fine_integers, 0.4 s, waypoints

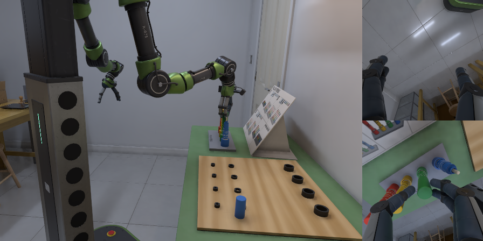R 543 -307 149, -5 0 -100, -97 -25 5, 29, tips 0 -23 145, 12 23 146, -12 24 146. L 442 593 98, 0 0 -100, -100 0 0, 126, tips 0 75 145, 12 -74 147, -12 -74 147. Base. Camera -451 -983 433, 69 68 -26, 70 -71 2
54337,-30692,14921,24602,-19008,-586,2899,0,-2305,14475,1152,2251,14609,-1151,2357,14640,44202,59342,9789,22196,-22194,-6,12610,0,7519,14543,1152,-7410,14652,-1151,-7410,14652,0,0,0

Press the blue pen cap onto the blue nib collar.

52720,-32070,19554,24601,-19005,-587,3733,0,-2690,14497,1151,2625,14634,-1152,2714,14666,44216,59341,9797,22206,-22205,-5,12610,0,7519,14542,1152,-7410,14652,-1152,-7410,14652,-4,6,4
